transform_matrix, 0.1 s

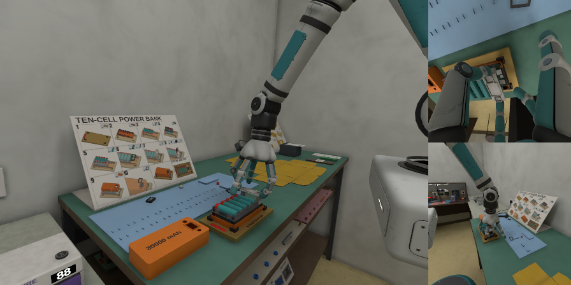R 444 -45 67, 2 18 -98, -98 -18 -6, 63, tips 0 -39 147, 100 -33 140, 22 30 146, -24 35 147, -100 -33 139. Base. Camera 221 526 305, 53 -83 -16, -84 -54 3
matrix: 0.189 -0.982 0.024 0.444 -0.967 -0.182 0.178 -0.045 -0.171 -0.057 -0.984 0.067; gripper: 0.063; thumb: 0.000 -0.039 0.147; index: 0.100 -0.033 0.140; middle: 0.022 0.030 0.146; ring: -0.024 0.035 0.147; little: -0.100 -0.033 0.139
base: 0.000 0.000 0.000

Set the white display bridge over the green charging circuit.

matrix: 0.198 -0.980 0.021 0.445 -0.965 -0.191 0.178 -0.045 -0.171 -0.055 -0.984 0.061; gripper: 0.049; thumb: 0.000 -0.035 0.146; middle: 0.021 0.030 0.146; ring: -0.022 0.029 0.145; little: -0.100 -0.032 0.139
